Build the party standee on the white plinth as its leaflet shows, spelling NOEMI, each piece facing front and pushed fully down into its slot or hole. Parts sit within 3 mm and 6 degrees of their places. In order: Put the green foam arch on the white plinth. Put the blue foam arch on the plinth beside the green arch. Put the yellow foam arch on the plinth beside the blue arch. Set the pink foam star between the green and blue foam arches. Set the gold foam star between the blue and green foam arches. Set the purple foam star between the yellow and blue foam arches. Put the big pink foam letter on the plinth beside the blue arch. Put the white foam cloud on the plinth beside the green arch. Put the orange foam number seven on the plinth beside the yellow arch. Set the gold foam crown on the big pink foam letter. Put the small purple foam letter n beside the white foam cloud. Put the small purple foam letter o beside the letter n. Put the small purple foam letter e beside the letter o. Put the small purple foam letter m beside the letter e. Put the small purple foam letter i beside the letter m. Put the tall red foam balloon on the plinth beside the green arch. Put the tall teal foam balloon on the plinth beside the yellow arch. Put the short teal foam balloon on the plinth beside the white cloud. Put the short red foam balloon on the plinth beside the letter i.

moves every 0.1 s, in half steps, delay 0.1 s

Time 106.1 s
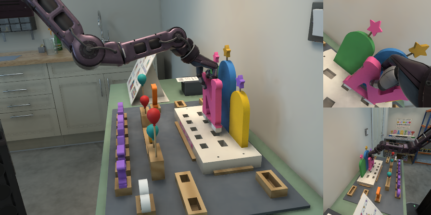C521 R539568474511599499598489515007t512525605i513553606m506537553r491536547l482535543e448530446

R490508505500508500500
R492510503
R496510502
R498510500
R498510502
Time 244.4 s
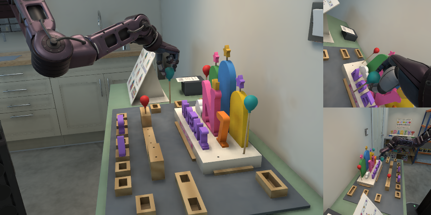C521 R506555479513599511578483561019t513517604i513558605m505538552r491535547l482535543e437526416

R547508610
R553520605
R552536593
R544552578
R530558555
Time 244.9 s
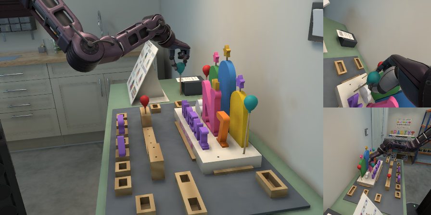C521 R518558508513599510578484561019t513517604i513558605m505538552r491535547l482535543e449529442

R515554529
R505542510
R500528500
R498516498
hold
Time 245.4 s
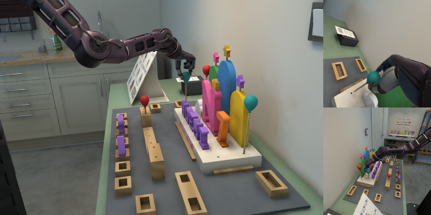C521 R523569516513599511578483561019t513517604i513558605m505538552r491535547l482535543e450530451

hold
hold
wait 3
R496498498
hold
hold
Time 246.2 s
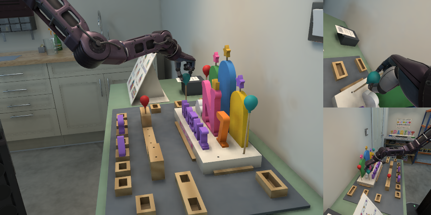C521 R523570515513599511578483561019t513517604i513558605m505538552r491535547l482535543e449530451

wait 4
R500506504
R505514508
R503518508
R500516504
R498514500
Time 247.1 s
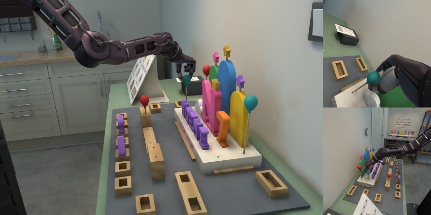C521 R523572516513599511578483561019t513517604i513558605m505538552r491535547l482535543e450530452

R498512500
hold
hold
hold
R496500500
R496502500
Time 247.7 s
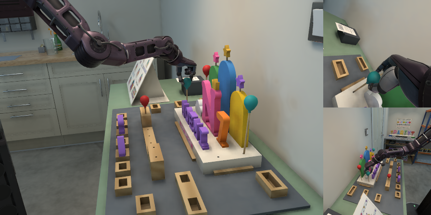C521 R524574516513599511578483561019t513517604i513558605m505538552r491535547l482535543e450530453

R498504500
R498506502
hold
hold
hold
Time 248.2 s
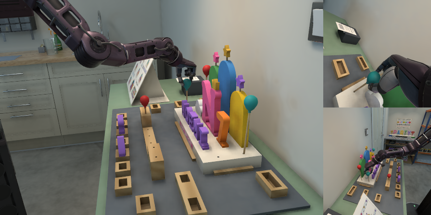C521 R523576516513599511578483561019t513517604i513558605m505538552r491535547l482535543e449530453

hold
R498502500
R496504500502500498500
R496508500
R496510500
R498510500
R498510502
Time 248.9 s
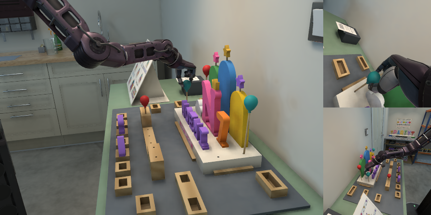C521 R523577516514598512578482561019t513517604i513558605m505538552r491535547l482535543e449530453

R498510500
R498510500
R498510500
R498510502
hold
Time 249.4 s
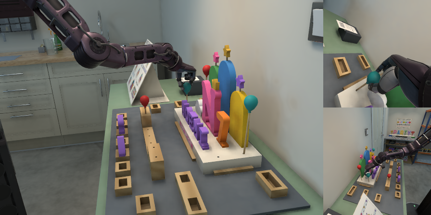C521 R523580516514598512578482561019t513517604i513558605m505538552r491535547l482535543e449530454

hold
Rt500510499r500501499
hold
R498500500
R498498500t500505499i501495499
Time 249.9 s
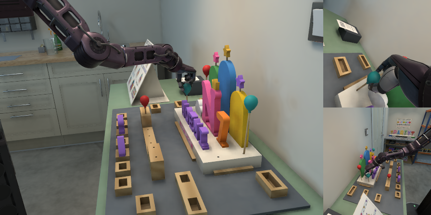C521 R523581516514598512577482561019t513517605i513558605m505538552r491536547l482535543e449530454

R498496500t500500499i500499500r500499500
R498494500t500498500i500502500
Rt501496500i500504500
Rt500492500i500511500m500499502r500500501l500500501
Rt500493500m500499505r500499503l501497503
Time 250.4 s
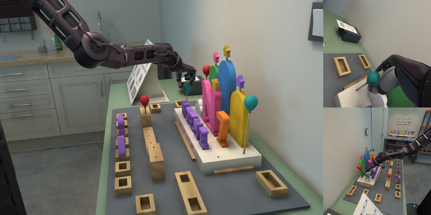C521 R523580516514598512578482561024t513513605i513562606m505538552r491535547l482535543e449531454

Rt500497500i500506500r500499506l500499503
Rm500500505l501498503
R498496502m500500505l500500504
R498486502m500500505r500499502
R498468502r500500502
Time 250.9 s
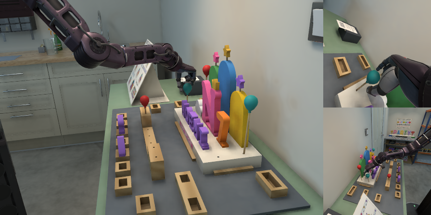C521 R523580516514598512577482561032t513509604i513570606m505537560r492534553l482533548e449530454

R494444499l500500502
R489426495498502500500r500500502
R477432486498506500500t500499500r500500501
R462450478500508500500
R440480466500512500500
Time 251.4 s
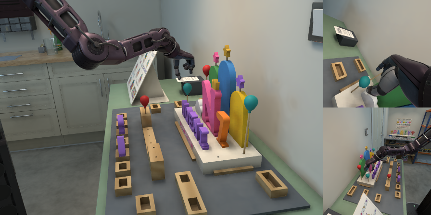C521 R521566514514598510579482559032t513509604i513570606m505537562r492534555l482533550e448531450

R422500460500516500500
R405508457498520502500
R396506460500522502500
R393510458498522500500
R397518454498520500500
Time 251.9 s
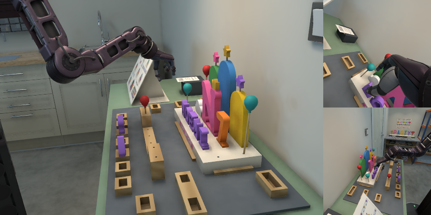C521 R501566504515598509587482547032t513508604i513570606m505537562r492534555l482533550e433538440

R407528453498514500500
R419534458500508502500
R445538471
R471536487
R490528497
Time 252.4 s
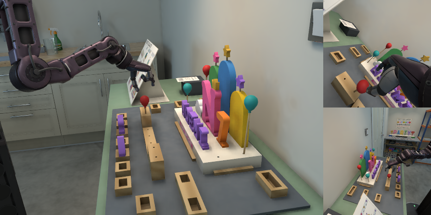C521 R482572494516598507591483539032t513508604i513570606m505537562r492534555l482533550e411541432

R496518502
R498510502
hold
hold
hold
hold
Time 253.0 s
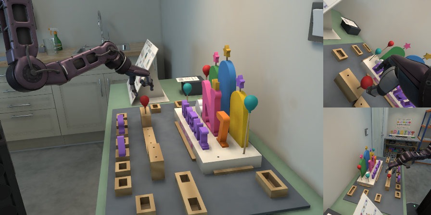C521 R482576494516599507591483539032t513508604i513570606m505537562r492534555l482533550e409541431

R500500502
hold
R502500504
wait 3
R498508502t500505500i500496500
R498518502
R498530500t500505500i500496500
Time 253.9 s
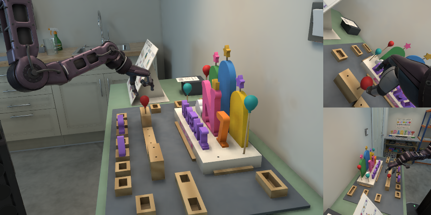C521 R482576494516599507590483539031t513509605i513569606m505537562r492534555l482533550e409541432

R498536500500500498500t500504500i500495500
R498534502t500504500i500494500
R498526502t500504500i500493500
R498512502t500499500i500493500
hold
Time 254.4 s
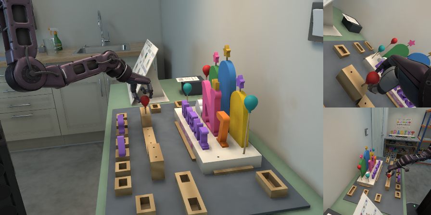C521 R482583494516598507590482539021t513515605i513561606m505537562r492534555l482533550e408541433

Rt500505499i501495498m500500499l501500499
Rt501508499m500500497r500500498l501500498
Rt500507499i500495498
Ri500494499m500500497r500500497l500500498
Rt500504500m500500498l500500498
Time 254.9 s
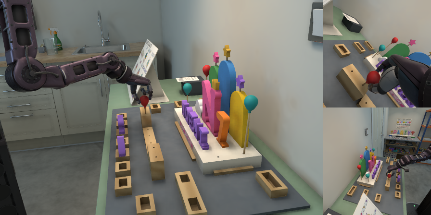C521 R482584494516598507590482539019t513516604i513559605m505537560r492534554l482533549e407541433

Rm500500498r500500498
hold
Rt501506499r500501499l500501499
hold
hold
Rt500506499i501494499m500500499r500501499
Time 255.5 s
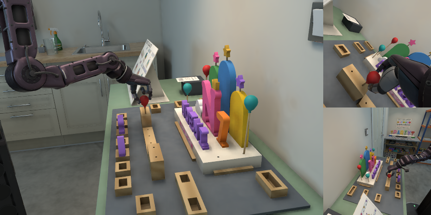C521 R482584494516598507590482539019t513515604i512558605m506537557r492534551l482534546e407541433

Ri501493499l500500499
Rm500500499
Rt500507499m500500499r500500499
hold
hold
R500488502i501492498m500500499
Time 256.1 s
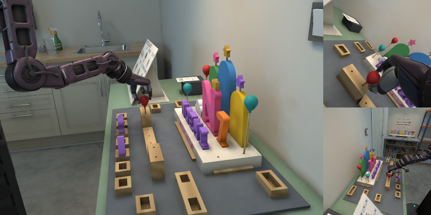C521 R482584494516598507590482539019t512515604i512558605m506537556r492535550l482534545e407541433

R500472502r500500499l500500499
R500448502t501508499
R498432502
R498420502
R500422500t500509499i501492498m500500499r500501499
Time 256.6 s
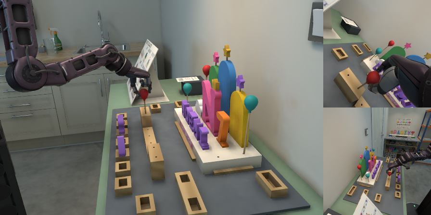C521 R482575494516598507590482539019t513515604i512557605m506537555r492535549l482534544e409541432

R514442482t500510498i501491498l500501499
R530468461m500501498
R550484435r499501499
R562488415
R569486407
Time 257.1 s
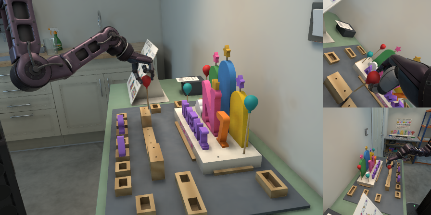C521 R485564489516598507590482539019t512516604i512558605m506538553r492536548l481535543e415538426

R569486405
R569486407e539448430
R569486405e540444434
R569486405e538442440
R569484405e535440448
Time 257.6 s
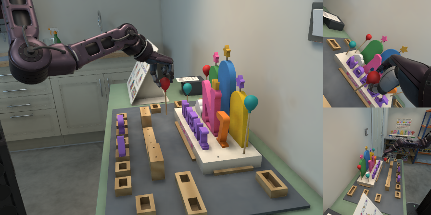C521 R504560464516598507590482539019t512516604i512558605m506538553r491536547l481535543e424527409

R569484405
R567484405
R567486405
R567490405
R567500405
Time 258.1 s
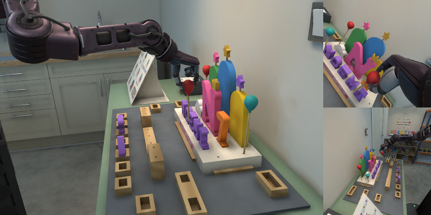C521 R519557443516598507590482539019t512516604i512558605m506538553r491536547l481535543e433512398

R565512409
R555534422
R540552442
R523558468
R509548489
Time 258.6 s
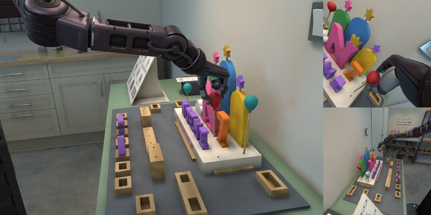C521 R535562420516598507590482539019t512516604i512558605m506538553r491536547l481535543e444506400

R498534502
R496522504
hold
hold
hold
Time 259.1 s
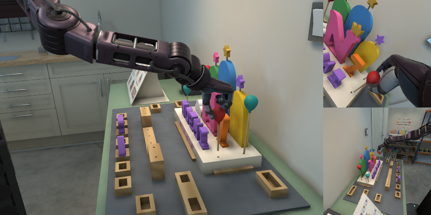C521 R537570418516598507590482539019t512516604i512558605m506538553r491536547l481535543e446511406

hold
hold
R496498502
R496496502
R496496502
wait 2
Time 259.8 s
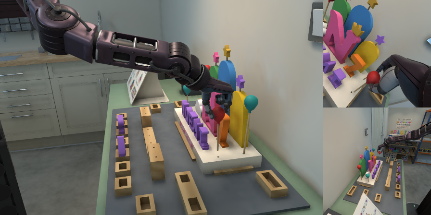C521 R537570418516598507590482539019t512516604i512558605m506538553r491536547l481535543e446511406

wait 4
R500506504
R503512508
R503516508
R501516508
R498514504
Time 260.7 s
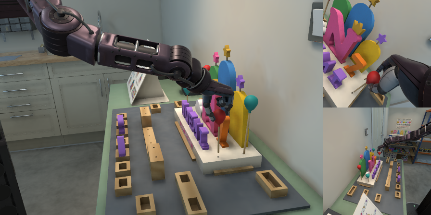C521 R537572419516598507590482539019t512516604i512558605m506538553r491536547l481535543e447512407

R498510502
hold
hold
hold
R498502502
R498504502
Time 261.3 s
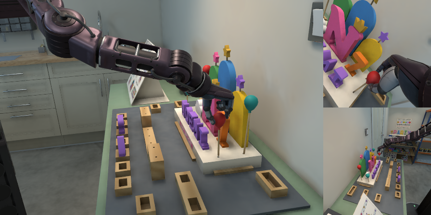C521 R537574419516598507590482539019t512516604i512558605m506538553r491536547l481535543e447513409

R498506502
R498504502
hold
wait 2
R496500502
R496502500
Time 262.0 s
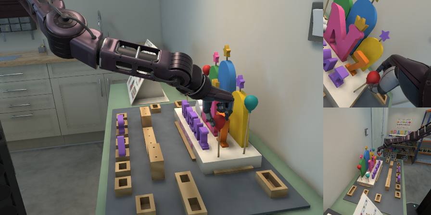C521 R537576419516598507590482539019t512516604i512558605m506538553r491536547l481535543e448514410

R498506500
R498508500
R498508504
R498508504
R498510504
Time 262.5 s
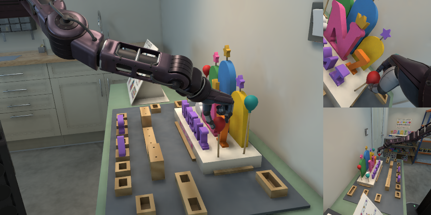C521 R537578419516598507590482539019t512516604i512558605m506538553r491536547l481535543e448515412

R496510502
R496510502
R498510502
R498508502
hold
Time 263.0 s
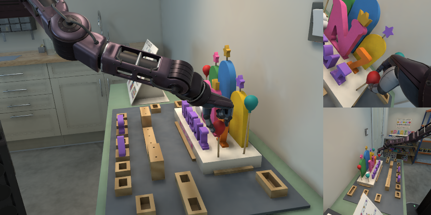C521 R537580419516598507590482539019t512516604i512558605m506538553r491536547l481535543e449516414

hold
R496496502t501507499i501493499
R498494502t500502500i500498500
R498494502t500499500i500501500
Rt500497500i500503500
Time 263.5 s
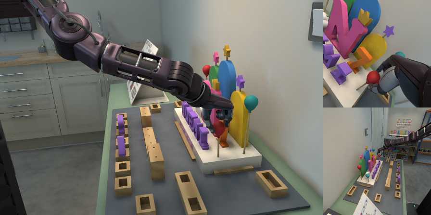C521 R537581419516598507590482539019t512516604i512558606m506538553r491536547l481535543e449516414

Rt500495500i500505500
Rt500491500i500511499m500499504r500498503l501499503
Rt500496500i500508499m500500505r500499503l500499503
Rm500500505r500498505l501499504
Ri501501500m500500505r500500503l500500503
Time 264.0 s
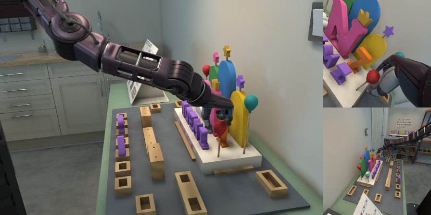C521 R537580419516598507590482539032t512508604i512568605m506537556r491535550l482534545e449516414

R498490502r500500503l500500501
R498478502m500499503r500500502l500500501
R496456498l500500501
R494432497r500500501
R483418492r500500501
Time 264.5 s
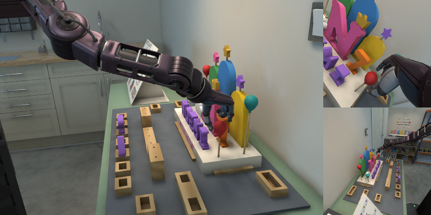C521 R537577419516598507590482539031t512509604i513569605m506537562r491535554l482534548e448514411

R468418485502500500500l501500501
R451430473
R435444456r500499501
R426458441l500499501
R423468431
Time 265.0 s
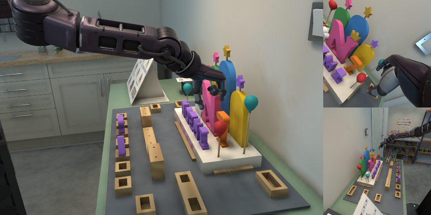C521 R531561414517598507590482539031t512509604i513569605m506536562r491535555l482534549e437503394

R425476431
R429484437
R443494451
R463510470
R480516486
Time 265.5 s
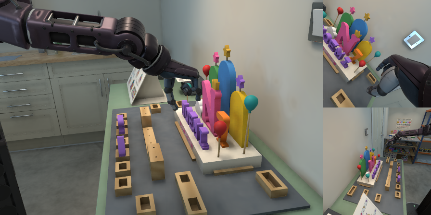C521 R512554398517598507590482539031t512509604i513569605m506536562r491534556l482533550e420501387

hold
hold
hold
hold
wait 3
R502500502
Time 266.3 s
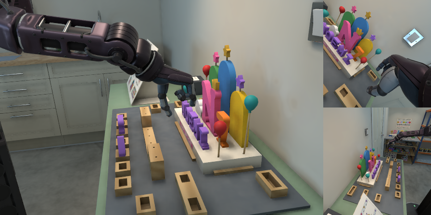C521 R510556396517598508590482539031t512509604i513569605m506536562r491534556l482533550e418503387

hold
hold
hold
hold
hold
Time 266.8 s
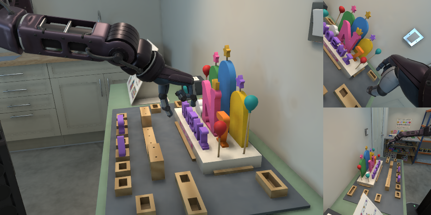C521 R510557396517598508590482539031t512509604i513569605m506536562r491534556l482533550e418503387

hold
hold
hold
hold
hold
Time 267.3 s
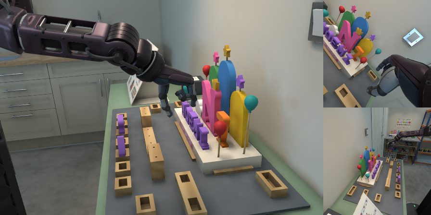C521 R510557396517598508590482539031t512509604i513569605m506536562r491534556l482533550e418503387

done
